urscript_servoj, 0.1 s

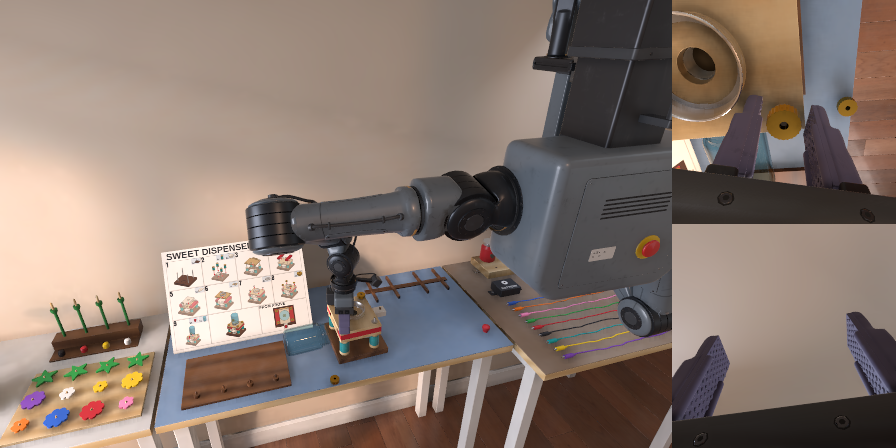R joints -10 6 1 138 -2 -20 -23, 513 -245 473, 95 6 30, 10 87 -49, 94. L joints 11 91 -43 128 -63 -19 -160, 257 419 123, 0 0 -100, -97 22 0, 35. Torso joints 508. Base. Camera -555 608 845, 88 -19 -44, -22 -98 -2
servoj([-0.1766, 0.1038, 0.0185, 2.4087, -0.0339, -0.3467, -0.4064]) # right
rq_move(0) # right
servoj([0.1869, 1.5861, -0.7583, 2.2276, -1.0923, -0.3252, -2.7974]) # left
rq_move(160) # left
set_torso([0.508])
set_base([0.000, 0.000, 0.0000])

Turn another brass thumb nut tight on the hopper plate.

rq_move(154) # left
set_base([0.000, 0.000, 0.0003])
